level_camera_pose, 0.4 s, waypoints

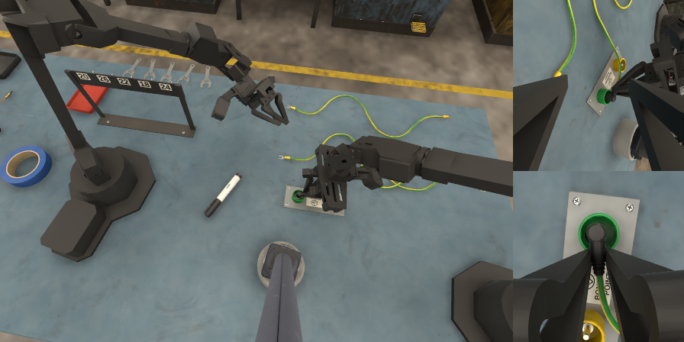R 126 614 256, -32 95 -2, -1 2 100, 9. L 57 539 414, 66 57 -49, 30 -80 -52, 44. Camera 648, 0 89 46, 100 0 0
R532653314468595498499502600009 L514635353566557451530420448044

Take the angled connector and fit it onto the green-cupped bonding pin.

R531653314468595498499502600034
